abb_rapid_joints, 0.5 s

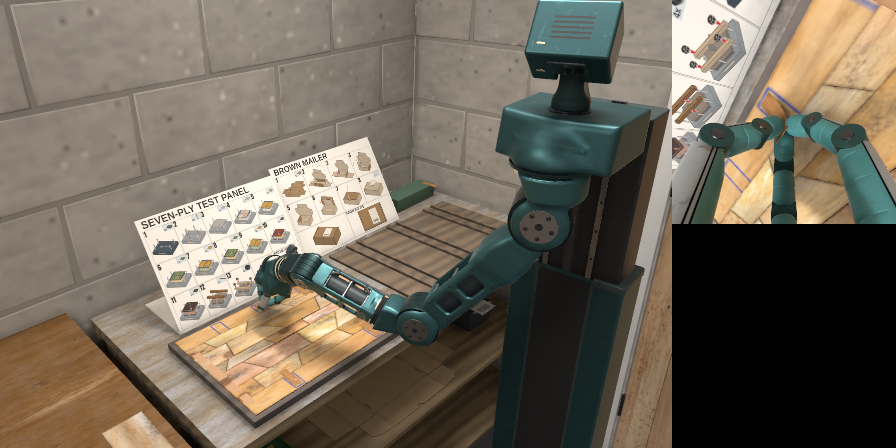R joints 70 32 79 -31 -46 -150, 232 -616 54, -3 -51 -86, 4 86 -51, 4, tips 0 -10 152, 9 5 152, -9 5 152. Torso joints 595. Base. Camera 976 387 867, -64 -63 -44, -69 72 -3
MoveAbsJ [69.8,31.5,79.1,-30.7,-45.7,-149.9], vmax, fine, tool0;
g_MoveTo 4.1;
Set_thumb [0.0,-9.8,151.6];
Set_index [9.0,5.2,151.9];
Set_middle [-9.4,5.4,152.2];
Set_torso [594.5];
Set_base [0.0,0.0,0.0];

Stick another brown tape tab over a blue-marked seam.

MoveAbsJ [73.5,50.9,52.4,-15.7,-60.5,-158.8], vmax, fine, tool0;
g_MoveTo 2.4;
Set_thumb [0.0,-9.1,151.2];
Set_index [9.1,4.2,151.5];
Set_middle [-9.5,4.5,151.9];
Set_base [0.2,0.0,0.0];
